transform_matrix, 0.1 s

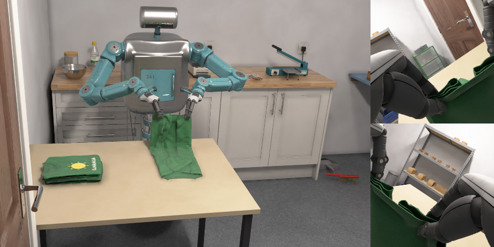R 571 -50 163, 40 36 -84, 86 16 48, 0, tips 14 35 126, 17 51 125, 4 48 126. L 580 73 161, 40 -37 -84, -86 18 -48, 0, tips 13 -36 126, 17 -51 126, 4 -52 126. Base. Camera 2483 -382 856, -91 22 -35, 21 98 5
right matrix: -0.311 0.864 0.396 0.571 0.917 0.163 0.364 -0.050 0.250 0.477 -0.843 0.163; gripper: 0.000; thumb: 0.014 0.035 0.126; index: 0.017 0.051 0.125; middle: 0.004 0.048 0.126
left matrix: -0.334 -0.855 0.395 0.580 -0.910 0.184 -0.371 0.073 0.245 -0.484 -0.840 0.161; gripper: 0.000; thumb: 0.013 -0.036 0.126; index: 0.017 -0.051 0.126; middle: 0.004 -0.052 0.126
base: 0.000 0.000 0.000

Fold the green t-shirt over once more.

right matrix: -0.314 0.884 0.347 0.589 0.912 0.180 0.368 -0.050 0.262 0.432 -0.863 0.173; thumb: 0.017 0.060 0.117; index: 0.020 0.036 0.119; middle: 0.005 0.040 0.122
left matrix: -0.328 -0.879 0.345 0.597 -0.908 0.193 -0.371 0.073 0.260 -0.435 -0.862 0.172; thumb: 0.017 -0.062 0.116; index: 0.020 -0.035 0.119; middle: 0.005 -0.044 0.122
